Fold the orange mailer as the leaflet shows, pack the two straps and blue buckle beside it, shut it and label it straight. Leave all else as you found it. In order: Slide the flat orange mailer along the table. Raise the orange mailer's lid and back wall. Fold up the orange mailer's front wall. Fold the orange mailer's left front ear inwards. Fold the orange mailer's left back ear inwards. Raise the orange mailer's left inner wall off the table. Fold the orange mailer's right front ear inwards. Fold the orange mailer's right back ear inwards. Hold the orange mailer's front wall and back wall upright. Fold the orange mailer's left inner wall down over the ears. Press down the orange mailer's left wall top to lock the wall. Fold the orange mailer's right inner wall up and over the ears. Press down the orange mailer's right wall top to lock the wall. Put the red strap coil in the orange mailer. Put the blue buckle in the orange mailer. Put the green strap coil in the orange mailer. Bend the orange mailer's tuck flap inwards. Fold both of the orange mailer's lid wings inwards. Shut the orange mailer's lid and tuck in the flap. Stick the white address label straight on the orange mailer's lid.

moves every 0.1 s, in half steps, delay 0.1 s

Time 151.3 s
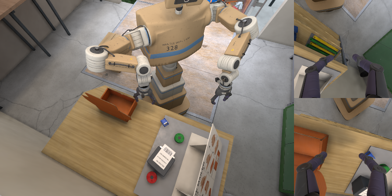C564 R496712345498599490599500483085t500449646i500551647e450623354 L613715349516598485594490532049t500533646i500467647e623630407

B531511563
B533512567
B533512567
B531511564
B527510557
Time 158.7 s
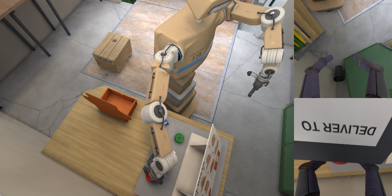C564 R499736242484597480579500439053t500457646i500527646e502650307 L665715363520598491577490563057t500537646i500464647e654630422

R500448506
R500434506
R500424506
R506424514500498500500
R516434525500494500500
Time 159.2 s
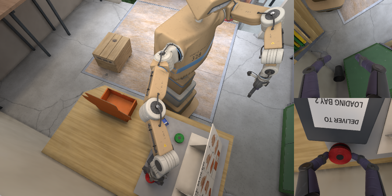C564 R500719242485597479580500440053t500457646i500527646e500641309 L665715363520598491577490563063t500540646i500461647e654630422

R535454545502486501500
R557472566502478501500
R573484582502472499500 L504496514500494500500
R579492590504470499500 L511496528498486499500
R581496597504468499500 L523494550496472499500
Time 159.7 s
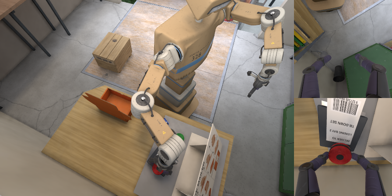C564 R514712257489597477590500455053t500457646i500527646e489637313 L665715365520598492575490565063t500540646i500461647e656629423

R580498599505468497500 L533492569496460499500e535480537
R575496602509470498500 L538492581496452499500e535472545
R567494604511472499500 L539490585496448499500e537478548
R563494609511472499500e523472498 L540490588496446499500e539484552
R562494613511470499500e530470496 L541492590494446498500e535484553
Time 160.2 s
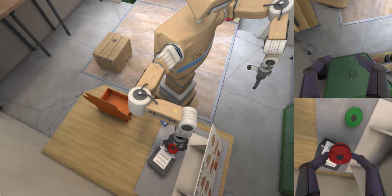C564 R534711284496598479598501483053t500457646i500527646e490631314 L675713385524597497542493591063t500540646i500461647e668623438

R559492610511472499500 L542492588495448496500e527480553
R559492610511472499500 L540492586495448496500e525486553
R557494607511472499500 L539490584495450496500e527494553
R553494600511476499500 L536492579495454495500e516484548
R542494582510480501500 L528494562495462495500e507484535
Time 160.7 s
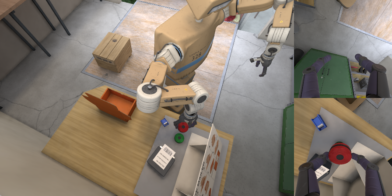C564 R550710312501599485600501509053t500457646i500527646e502622314 L686711408527596504494498600063t500540646i500461647e675618454

R526496557508486500500 L517494542497474497500
R512498530 L509496521501488498500
R503498511502498499500 L502496507
L498498501500500500500
L498498501
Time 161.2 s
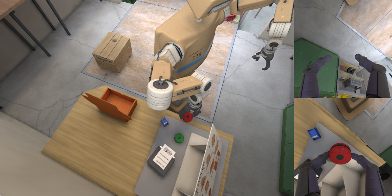C564 R555709322502599489598500518053t500457646i500527646e507620314 L690711416528596506478500597063t500540646i500461647e676618458

hold
hold
hold
R499498502 L500498500
hold
R499498502
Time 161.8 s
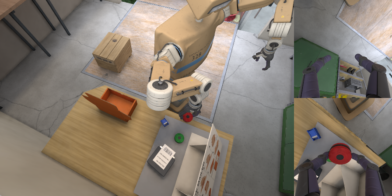C564 R555709322502599490598500518053t500457646i500527646e507620314 L690711415528596506478500597063t500540646i500461647e676618458

hold
hold
B499500498
B495499488
B489498473
B482497458
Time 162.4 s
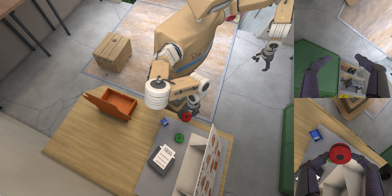C564 R547710324501599490599500512053t500457646i500527646e501620317 L686711410528596505483500599063t500540646i500461647e675618454

B477496445
B474496438
B472496434
B471496431
B472496434
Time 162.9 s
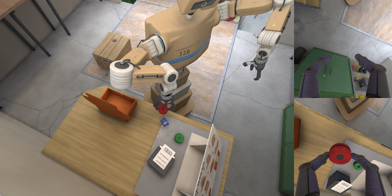C564 R508710341499599489599500488053t500457646i500527646e464620344 L665711390529596498508500600063t500540646i500461647e665618436

B475497442
B481497454
B487498468
B493499483
B497498492
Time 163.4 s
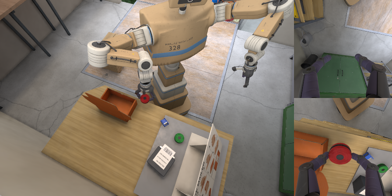C564 R491710354497599490597500475053t500457646i500527646e444620366 L652711382528596494521500598063t500540646i500461647e657618426

B499495489
L497496503 B499491479
B498487469
B497483459
B495479449
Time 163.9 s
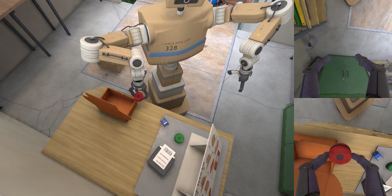C564 R476709358496599490594500466053t500457646i500527646e430620375 L639711371528596491530500595063t500540646i500461647e648618415

B494475440
B494473435
B493471429
B492469425
B492468422
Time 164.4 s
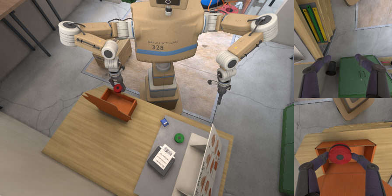C564 R438709378494599491582500443053t500457646i500527646e398620406 L599711348524596484553500584063t500540646i500461647e619618388

B493468423
B492468422
B492469424
B493470428
B494472434
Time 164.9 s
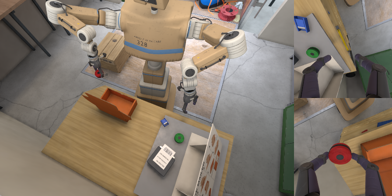C564 R404710410492599493562500422053t500457646i500527646e374620449 L549711336519596478575500566063t500540646i500461647e580618368

B494476443
B495480451
B496483459
B497487467
B498491478
